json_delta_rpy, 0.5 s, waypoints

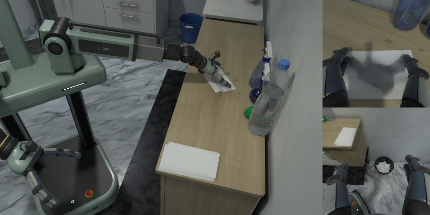R 610 0 1101, 53 60 -60, 76 -65 3, 126, tips 0 -75 146, 12 74 147, -12 74 147. L 340 792 947, 17 76 -63, 96 -26 -6, 124, tips 0 71 145, 12 -70 147, -12 -70 146. Camera 1062 33 1749, -60 36 -71, 50 86 1

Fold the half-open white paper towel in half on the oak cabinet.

{"right": {"position": {"x": 0.2, "y": 1.1, "z": -0.4}}, "left": {"position": {"x": -14.2, "y": 11.7, "z": -5.6}, "rotation": {"roll": -0.6, "pitch": 0.6, "yaw": -0.2}, "grip": 0.87, "thumb": {"thumb_x": 0.0, "thumb_y": -5.9, "thumb_z": 1.9}, "index": {"index_x": 0.0, "index_y": -0.3, "index_z": -0.1}, "middle": {"middle_x": 0.0, "middle_y": -1.0, "middle_z": 0.0}}}
